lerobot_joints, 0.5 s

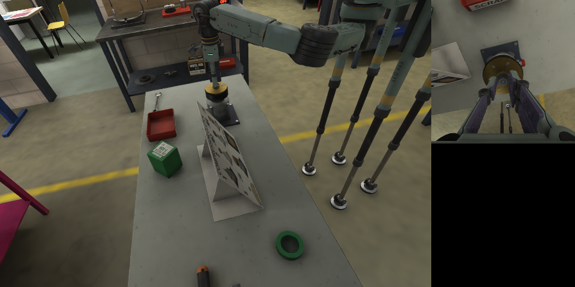R joints -32 102 81 93 77 98 -39, 736 -146 191, 0 -1 -100, -41 -91 0, 23. Torso joints 619. Base. Camera 984 651 638, -18 -70 -69, -93 35 -11
{"j1.pos": -31.8, "j2.pos": 102.1, "j3.pos": 80.6, "j4.pos": 92.5, "j5.pos": 77.3, "j6.pos": 98.3, "j7.pos": -38.6, "grip.pos": 19, "t1.pos": 618.6, "forward.pos": 0.0, "left.pos": 0.0, "turn_left.pos": 0.0}

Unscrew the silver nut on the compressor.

{"j1.pos": -31.4, "j2.pos": 101.0, "j3.pos": 79.7, "j4.pos": 92.4, "j5.pos": 78.6, "j6.pos": 99.5, "j7.pos": 24.5, "grip.pos": 19, "t1.pos": 618.8, "forward.pos": 0.0, "left.pos": 0.0, "turn_left.pos": 0.0}
